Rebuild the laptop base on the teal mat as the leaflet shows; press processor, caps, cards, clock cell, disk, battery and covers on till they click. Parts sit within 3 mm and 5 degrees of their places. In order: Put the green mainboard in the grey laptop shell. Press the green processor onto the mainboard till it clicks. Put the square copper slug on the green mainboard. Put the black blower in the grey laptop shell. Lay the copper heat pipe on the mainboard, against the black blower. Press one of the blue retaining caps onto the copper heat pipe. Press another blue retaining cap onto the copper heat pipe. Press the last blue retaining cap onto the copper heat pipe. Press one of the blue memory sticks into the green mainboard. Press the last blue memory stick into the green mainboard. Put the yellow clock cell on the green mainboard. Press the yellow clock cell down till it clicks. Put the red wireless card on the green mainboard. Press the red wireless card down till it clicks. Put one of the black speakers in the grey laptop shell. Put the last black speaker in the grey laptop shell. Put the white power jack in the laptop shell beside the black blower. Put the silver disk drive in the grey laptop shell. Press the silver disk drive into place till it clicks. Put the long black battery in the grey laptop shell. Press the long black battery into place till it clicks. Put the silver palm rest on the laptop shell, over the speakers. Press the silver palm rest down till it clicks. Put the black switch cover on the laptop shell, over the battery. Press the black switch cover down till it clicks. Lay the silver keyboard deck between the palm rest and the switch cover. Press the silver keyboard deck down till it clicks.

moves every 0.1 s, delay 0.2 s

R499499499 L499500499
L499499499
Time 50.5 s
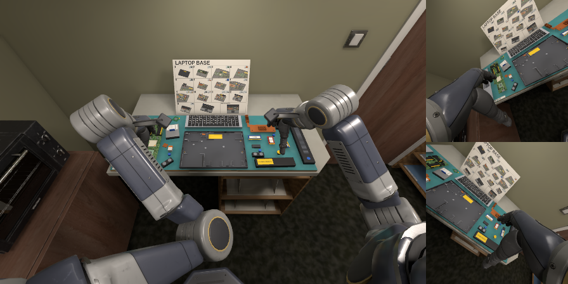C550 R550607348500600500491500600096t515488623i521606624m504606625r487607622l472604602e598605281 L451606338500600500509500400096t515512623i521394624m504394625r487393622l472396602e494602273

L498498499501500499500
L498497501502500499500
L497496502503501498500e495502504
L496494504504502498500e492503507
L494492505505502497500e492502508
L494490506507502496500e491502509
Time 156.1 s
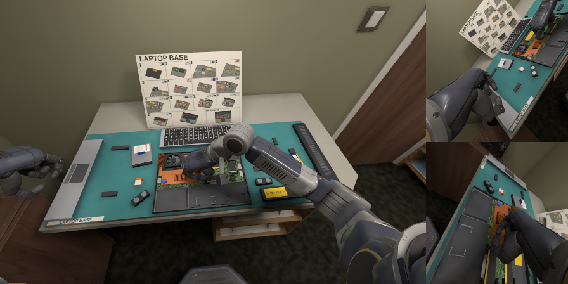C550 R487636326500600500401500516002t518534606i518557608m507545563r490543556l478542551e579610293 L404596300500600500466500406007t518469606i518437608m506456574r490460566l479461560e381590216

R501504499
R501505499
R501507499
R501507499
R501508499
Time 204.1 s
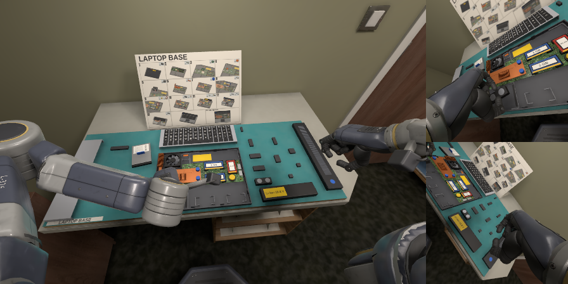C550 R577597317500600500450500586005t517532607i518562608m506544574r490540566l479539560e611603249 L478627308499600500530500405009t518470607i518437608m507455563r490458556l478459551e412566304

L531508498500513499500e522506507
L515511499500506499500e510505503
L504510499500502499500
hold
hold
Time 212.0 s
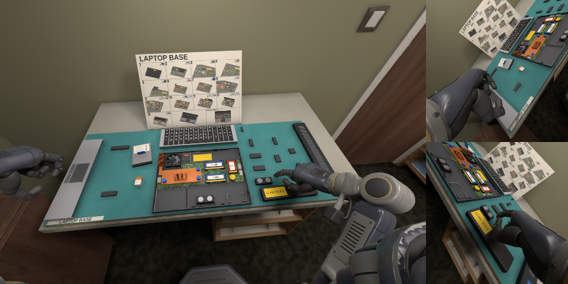C549 R563633316493599510443488581000t533578594i529610621m505540564r490537559l478538555e554634242 L404596301500600500466500406013t517473607i518434608m507456574r490460566l479461559e379573207

R501504499
R501508499
R501512499
R501515499
R500513499
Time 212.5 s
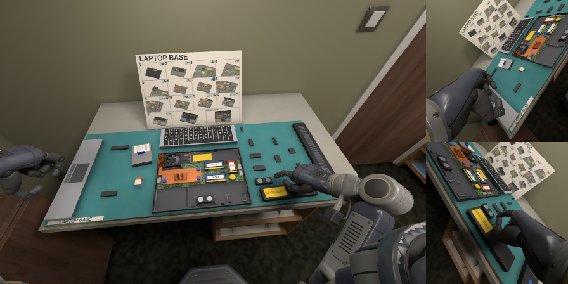C549 R563635316493599510443487581000t533578594i529610621m505540564r490537559l478538555e549634243 L404596301500600500467500406013t517473607i518434608m507456574r490460566l479461559e379572207

R500509499
R499504499e494499499
R496501498e495499497
R491501499t500500501e490499498
R489500499e487498499
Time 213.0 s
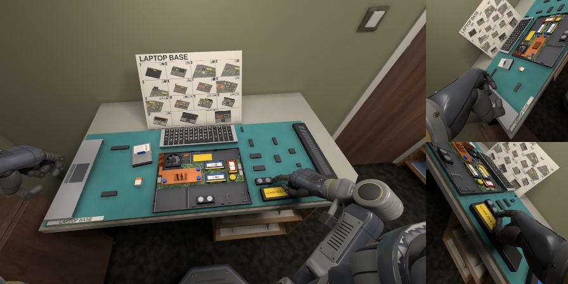C549 R563640316493599510443487581000t533578594i529610621m505540564r490537559l478538555e542633243 L404596301500600500467500406013t517473607i518434608m507456574r490460566l479461559e379573207

R490500498e489498498
R493500499t500499501e493499497
R498496499e503501498
R501491499e512502499
R501481499e523503500
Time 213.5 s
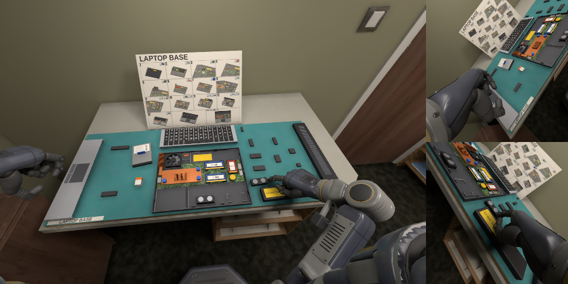C549 R558640315493599510443487581000t533579594i528610621m505540564r490537559l478538555e539633242 L404596301500600500467500406013t517473607i518434608m507456574r490460566l479461559e379573207

R500474499
R500476499
R500482499
R500490499
hold
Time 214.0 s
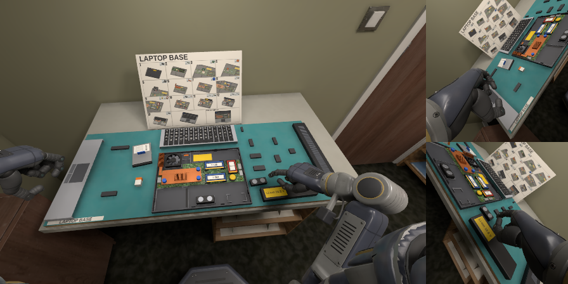C549 R558629315493599510443488581000t533578595i528610621m505540564r490537559l478538555e553634243 L404596301500600500467500406013t517473607i518434608m507456574r490460566l479461559e379573207

hold
hold
R502505500
R502510500
R503511500
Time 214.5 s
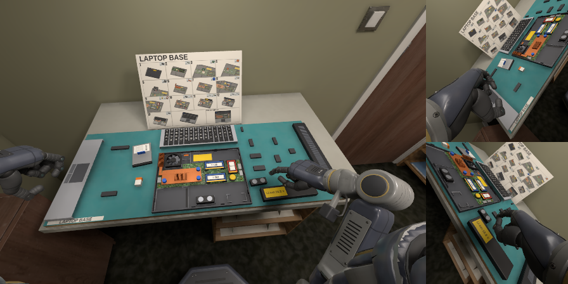C549 R558629315493599510443487581000t533578595i528610621m505540564r490537559l478538555e553634243 L404596301500600500467500406013t517473607i518434608m507456574r490460566l479461559e379573207

R502510500
R502506500
hold
R501500499
hold
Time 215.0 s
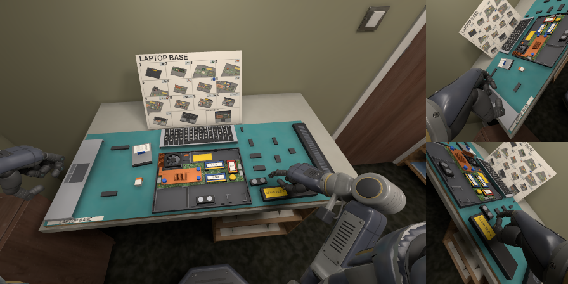C549 R559633316493599510443488581000t533578595i528610621m505540564r490537559l478538555e548634243 L404596301500600500467500406013t517473607i518434608m507456574r490460566l479461559e379573207

hold
R501503499
R501508499
R501513499500500501500
R501515499
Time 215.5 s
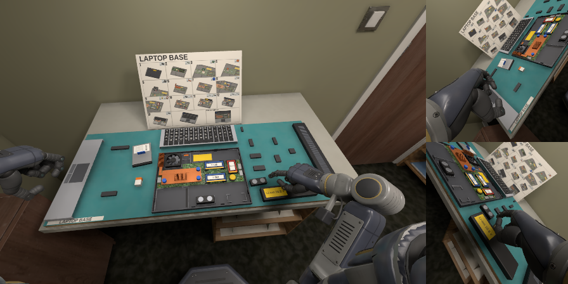C549 R559635316493599510443487581000t533578595i528610621m505540564r490537559l478538555e546634243 L404596301500600500467500406013t517473607i518434608m507456574r490460566l479461559e379573207

R501512499
R500508499
R498504499
R496501498
R495501498
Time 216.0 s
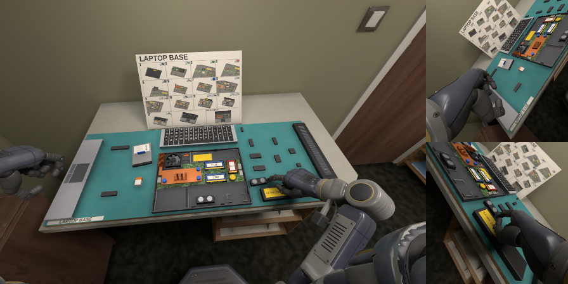C549 R558640315492599510443487581000t533578594i528610621m505540564r490537559l478538555e539633242 L404596301500600500467500406013t517473607i518434608m507456574r490460566l479461559e379573207

R495500498
R498496499
R501490499
R502481499
R501475499
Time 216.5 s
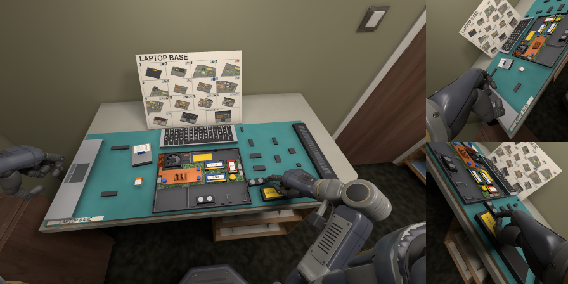C549 R557638315492599510443487581000t533578595i528610621m505540564r490537559l478538555e539633242 L404596301500600500467500406013t517473607i518434608m507456574r490460566l479461559e379573207

R500476499
R499482499
R500490499
hold
hold
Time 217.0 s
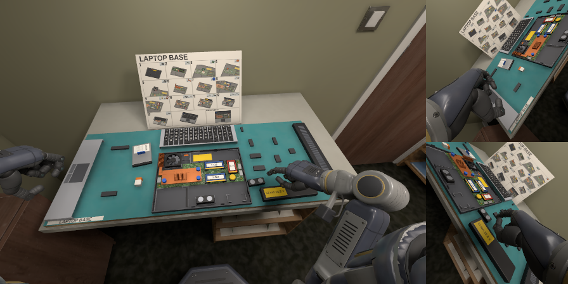C549 R556628315493599510443487581000t533578595i528610621m505540564r490537559l478538555e552634243 L404596301500600500467500406013t517473607i518434608m507456574r490460566l479461559e379573207

hold
Rt500498502
Rt499485515i496499501m500500502r500500501
Rt493454530i492498502m500501505l501500501
Rt488430529i491494504m501502507r500502505l501500502
Rt487428515i493496502m501501506r500501504l501501503
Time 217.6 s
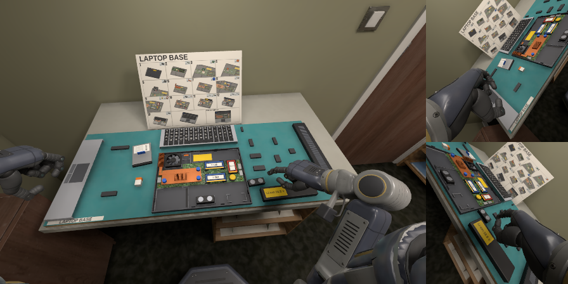C549 R556628315492599510443487581000t532563610i525609622m505540566r490537559l478538555e552634243 L404596301500600500467500406013t517473607i518434608m507456574r490460566l479461559e379573207

Rt489455502i494497501m501502505l501500502
Rt493475496m500502504r500500502
Rt496489497r500501501l500500501
Rt498493498r500501501
R500498499t499509500i500492501r500502502l500501502
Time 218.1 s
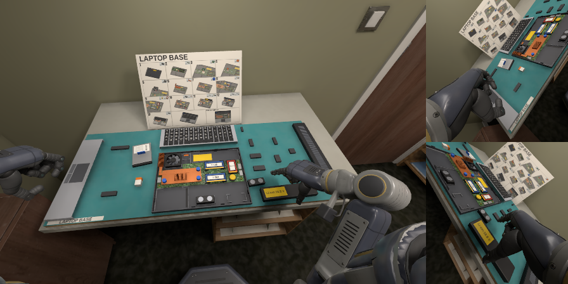C549 R556628315492599510443487581068t516491624i516605624m506543574r490539564l479538558e552634243 L404596301500600500467500406013t517473607i518434608m507456574r490460566l479461559e379573207

R500496499i499489502
R498495501500501500500t499512501i499488501
R494493503499504499500t500509497i500487493
R490493504499506499500t500511490i500489490
R487495505499508499500t501513483i501488483
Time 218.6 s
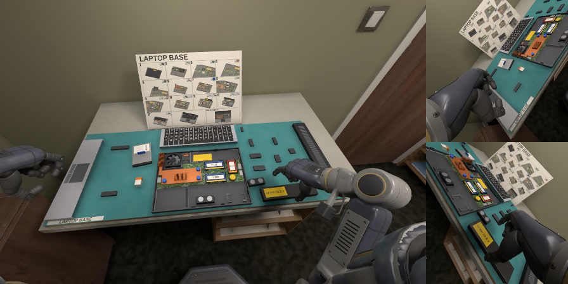C549 R555626316493599510445488583049t515502624i515590625m506543575r490540566l479539560e555634244 L404596301500600500467500406013t517473607i518434608m507456574r490460566l479461559e379573207

R485498506498509499500i501490488
R484499506498509499500t501510491i502490493
R485499506498509499500t501511496i501491498
R485499506498509499500t500503499i500499499m500500499l500500499
R485499506498509499500t500501499i500497499m500500499l501500500
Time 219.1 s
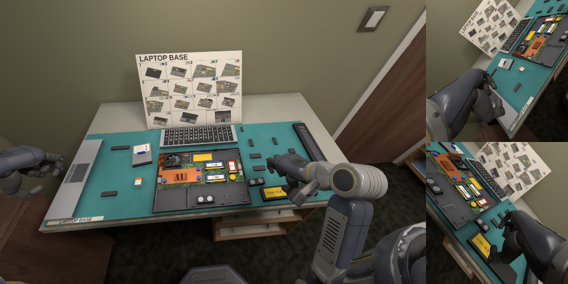C549 R547625319497600507459493591022t517520607i517572608m506543575r490540566l479539560e557634244 L404596301500600500467500406013t517473607i518434608m507456574r490460566l479461559e379573207

R485500506498509499500t500501500i500498500m500500499l501500500
R485501506498509499500t500502500m500500501l500500501
R485503506498509500500t500504500m500500501
R487507505498508500500t500502499i500498499m499500500l500500499
R490511504498506500500t500502500i500499500m500501500l500500499
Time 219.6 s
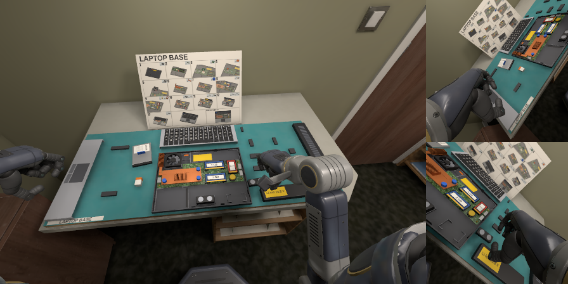C549 R538625323499600502475497597018t517523607i517569608m506543574r490540566l479539560e563633249 L404596301500600500467500406013t517473607i518434608m507456574r490460566l479461559e379573206

R493514502499504500500i500498499m500500499
R496514500500502500500i500501500m501500500
R500512500l500500501
R501508500500500500500m500500501
R501504499
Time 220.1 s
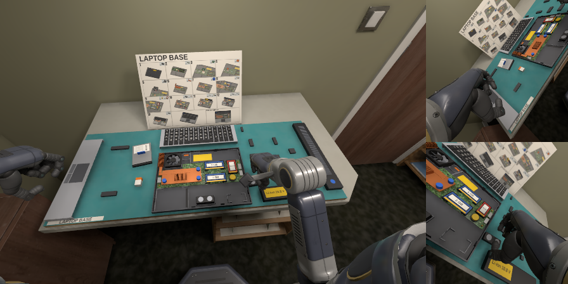C549 R535632324500600500482500598015t517525607i517568607m507544574r490540566l479539559e556634245 L404596301500600500467500406013t517473607i518434608m507456574r490460566l479461559e379573206

hold
hold
R501500499
hold
hold
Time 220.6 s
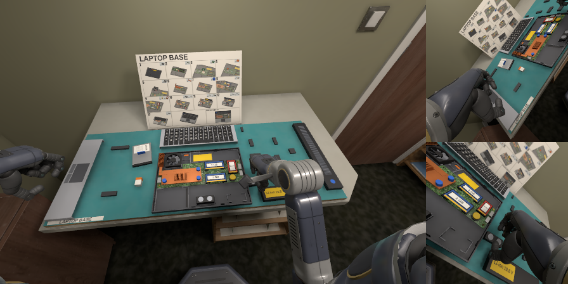C549 R535633324500600500482500598016t517525607i517569607m506544575r490540566l479539560e554634243 L404596301500600500467500406013t517473607i518434608m507456574r490460566l479461559e379573207

R501503499
R502506499
R502509500
R501511500
R501509499
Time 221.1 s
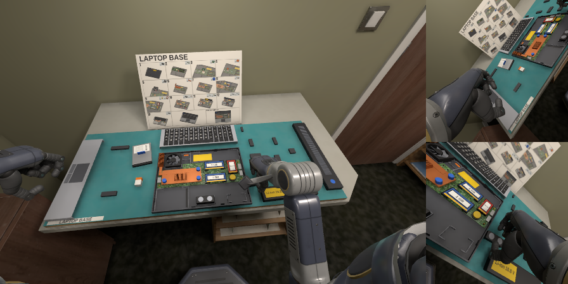C549 R535636324500600500482500598016t517525607i517569607m506544575r490540566l479539560e549634240 L404596301500600500467500406013t517473607i518434608m507456574r490460566l479461559e379573207

R501505499
R501502499
R501501499
hold
Rt501500500
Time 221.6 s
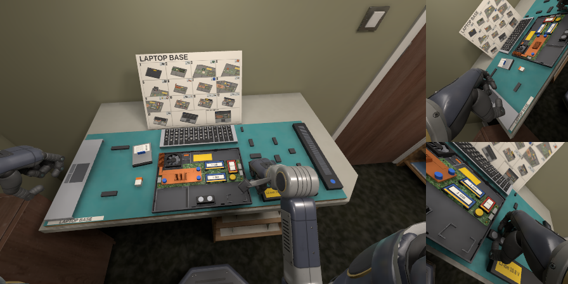C549 R535639324500600500482500598016t517525606i517569607m506544575r490540566l479539560e544633237 L404596301500600500467500406013t517473607i518434608m507456574r490460566l479461559e379573207

Rt501504500i500496501
R501500499500500500500t501505500i501490501
Ri501493500
Ri501494500
Rt499498499i500498499
Rt500501498i501496497m500500498r500500499l500500498
Rt500503498i501495497m500500497r500500497l501500497
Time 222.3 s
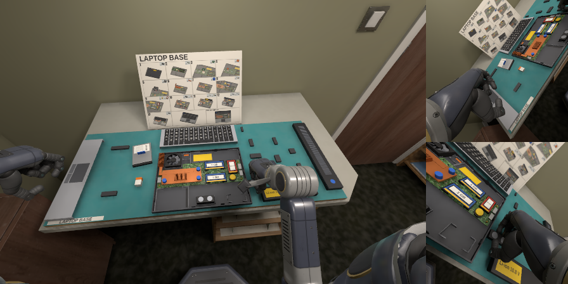C549 R535639324500600500482500598009t518529607i518562609m506544575r490540566l479539560e545633237 L404596301500600500467500406013t517473607i518434608m507456574r490460566l479461559e379573207

Ri501497499m500500497
Rm500500497r500500497l501501497
Rt499502499i500495498m500500497r499500497
Rm500500497l500500498
Rm500500497r500500497l500500498
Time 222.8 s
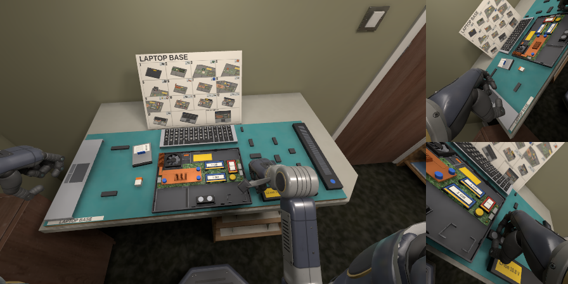C549 R535639324500600500482500598008t518529606i518562608m506544571r491540562l479540556e544633237 L404596301500600500467500406013t517473607i518434608m507456574r490460566l479461559e379573207

Rm500500497l500500498
Rm500500497r500501498l500501498
R501495500m500501498
R501488500l500501499
R498477497500501500500t500502498r500501499
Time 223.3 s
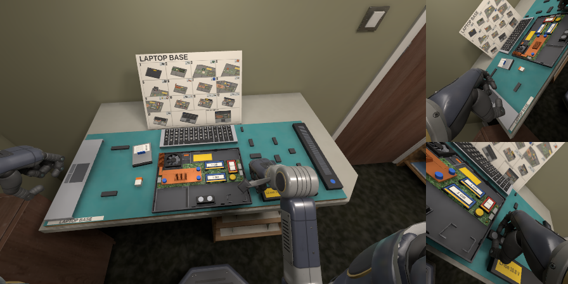C549 R535639324500600500482500598008t518529607i518562608m506544566r490541559l479540553e546633238 L404596301500600500467500406013t517473607i518434608m507456574r490460566l479461559e379573207

R492470492e551498535
R478477481500503500500e531497525
R466488472500505501500t500503498i501494497m500500499r500501499e505499510
R464498471500505501500t500504498i501493497m500500498l500501499e489502495
R470505476500504500500r499501498
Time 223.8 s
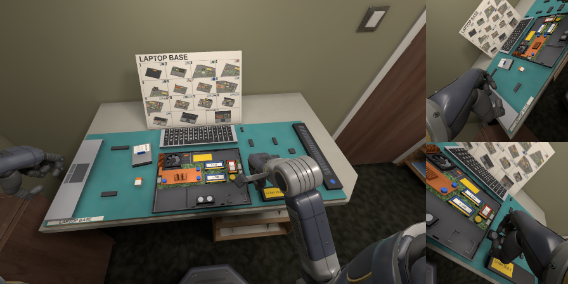C550 R527628319500600500486500599009t518529607i518562608m506545565r490542558l478541553e561633250 L403596301500600500467500406013t517473607i518434608m507456574r490460566l479461559e378573206

R482510486500502501500t500505497i502492496e463501461
R494511494t500506496i502491496l500500499e453496450
R501507497500500500500e468495467
R502502499500500499500e489497489
Rt499503498i500493497m500501499e498499499
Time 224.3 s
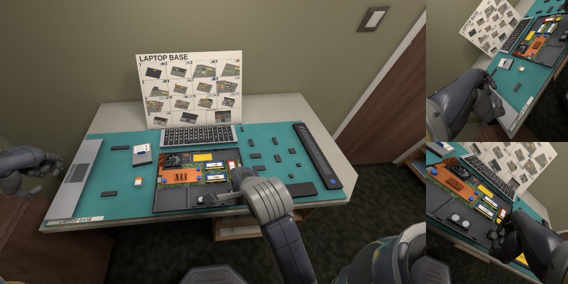C549 R517631311499600500490500600008t519530607i518562609m506545563r489543556l478542551e545632233 L404596301500600500467500406013t517473607i518434608m507456574r490460566l479461559e379573207

R501500500t499501498i500495497
Rm500500501r500500501l501500501
hold
R501502499i501496498m500499502l501499501
R501505499501500501500
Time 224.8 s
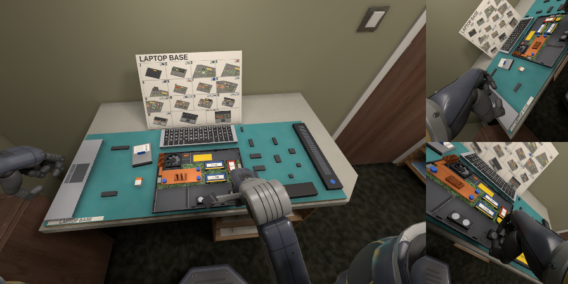C549 R517631311500600500490500600009t518529607i518562608m506545563r489543556l478542551e544632233 L404596301500600500466500406013t517473607i518434608m507456574r490460566l479461559e379573207

R500508499501501502500
R501510499501501502500
R502510499
R501509499500501501500
R501507500
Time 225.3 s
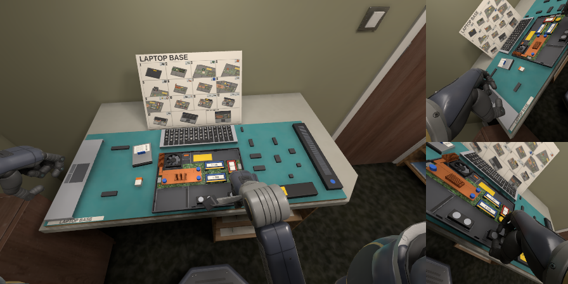C549 R517635311498600501491499600009t518529606i518562608m506544565r490543557l478541552e538629223 L404596301500600500467500406013t517473607i518434608m507456574r490460566l479461559e379573207

R501505499
R501502499
Rr500500501
Rl500500501
hold
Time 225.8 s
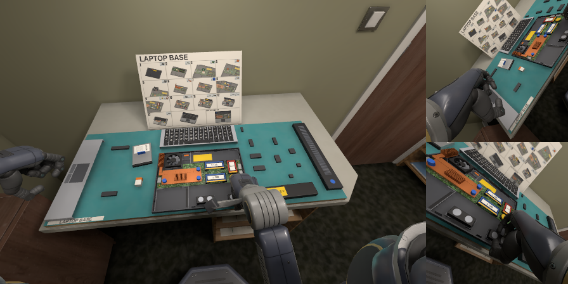C549 R517638311497600501492499600009t518529606i518562608m506544565r490543557l478541552e537628220 L404596301500600500467500406013t517473607i518434608m507456574r490460566l479461559e379573207

Rt500501499i500496499
Ri500499500l500500499
Rt500499500i500501500
Rt500497500i500502500
Rt500496501i500503500
Rt500499500i500504500m500500502r500499501l501500501
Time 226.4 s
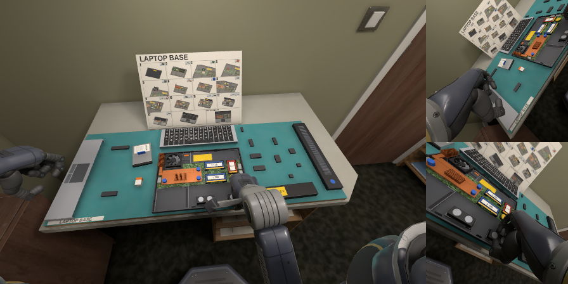C549 R517638311497600501492499600009t518529606i518562608m506544565r490543558l478541552e537628220 L404596301500600500467500406013t517473607i518434608m507456574r490460566l479461559e379573207

Rm500499505r500500502l501499504
Rm500499507r500498506l501499503
R501499499i499500499m500500506
R501496499t499500500m500500504r500499504l500500502
R501491500m500500503r500500502
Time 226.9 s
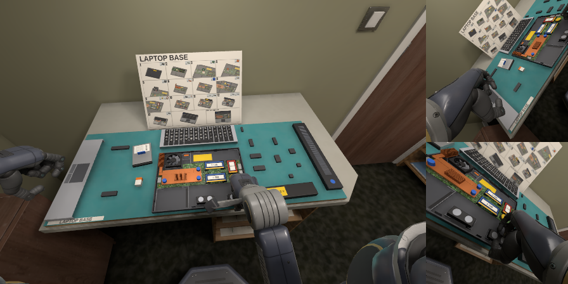C549 R517638311497600501492499600013t518527606i518567608m506543570r490541562l479540555e537628220 L404596301500600500467500406013t517473607i518434608m507456574r490460566l479461559e379573207

R500483500500500499500r500500502
R500479499l500500502e519514539
R502484497499500498500e497506523
R502487498e470496504
R500489500l501500501e471493499
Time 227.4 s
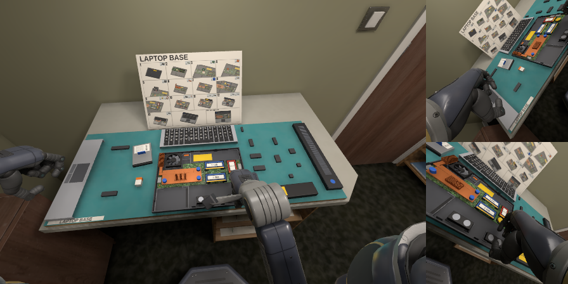C549 R517630311499600501492499600013t517527606i517566608m506543574r490540566l478540558e541632232 L404596301500600500467500406013t517473607i518434608m507456574r490460566l479461559e379572207

hold
hold
Rl500499501
L502499499
hold
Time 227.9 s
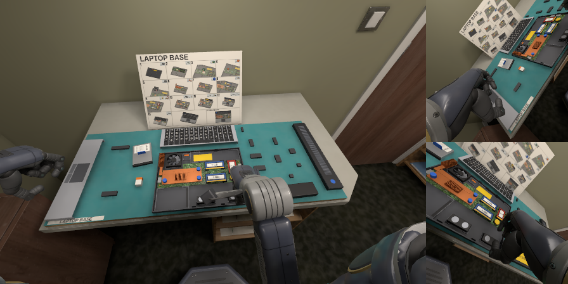C549 R517627311500600500492500600013t517527606i517566608m506543574r490540566l479540559e533630232 L404596301500600500467500406013t517473607i518434608m507456574r490460566l479461559e379573207

R501497499
R501491499
R501480499
R501468499
R501460500e428467518
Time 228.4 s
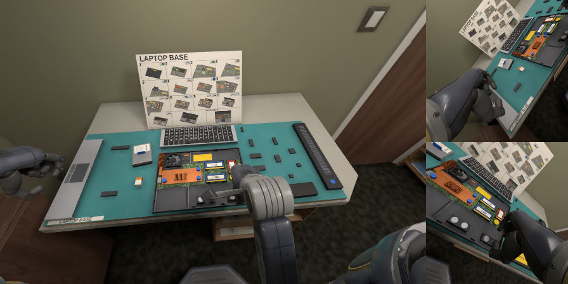C549 R517625311500600500492500600013t517527606i517566608m506543574r490540566l478539560e526629233 L404596301500600500467500406013t517473607i518434608m507456574r490460566l479461559e379573207

R501457500e426454518
R501463499e442454514
R502475499e463464506
R502487499e480478501
Re493491499
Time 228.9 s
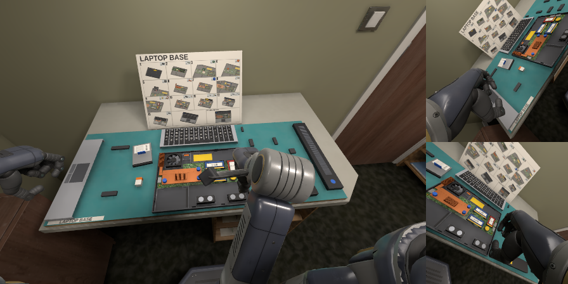C549 R517605311499600500492500600013t517527606i517566608m506543574r490540566l478539560e495608241 L404596301500600500467500406013t517473607i518434608m507456574r490460566l479461559e379572206

R501499499
hold
hold
R502505499500499500500e502502494
R504512498500498500500e504504488
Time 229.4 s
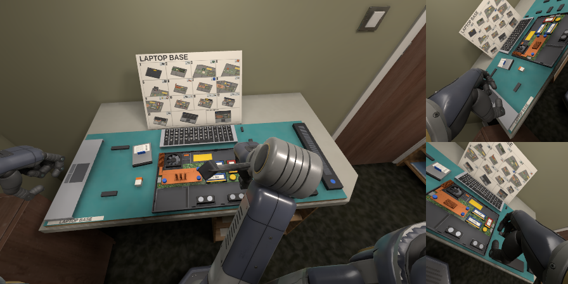C549 R517602311500600500492500600013t517527606i517566608m506543574r490540566l478539560e492605241 L404596301500600500466500406013t517473607i518434608m507456574r490460566l479461559e379572207

R506522496500496500500e510509481
R508531495500494500500e521519477
R511537495500493500500e531525476
R515538496500492500500e533525477
R525531498501492500500
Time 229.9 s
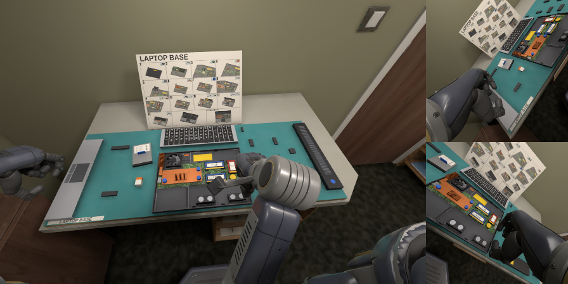C549 R520616309500600500483500599013t517527606i517566608m506543574r490540566l478539560e501613232 L404596301500600500467500406013t517473607i518434608m507456574r490460566l479461559e379573207

R535521499501493500500
R540511501500494500500e520520528
R541503503500494500500e527524540
R537500503500495501500e535523535
R530500502500496501500e542521522
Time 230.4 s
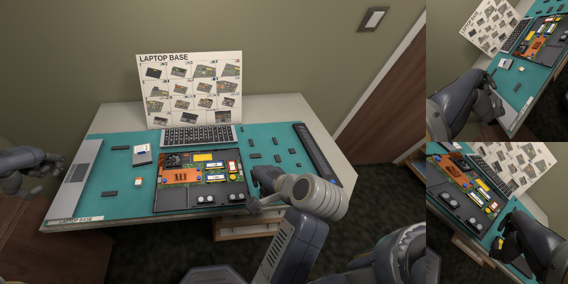C549 R538626310500600500470500596013t517527606i517566608m506543574r490540566l478539560e515624239 L404596301500600500467500406013t517473607i518434608m507456574r490460566l479461559e379573207

R527500502500497500500e557521509
R525500501500497500500e578519495
R524501500500497500500e582511486
R524500501500497501500e565502488
R524499502500497501500e544497495
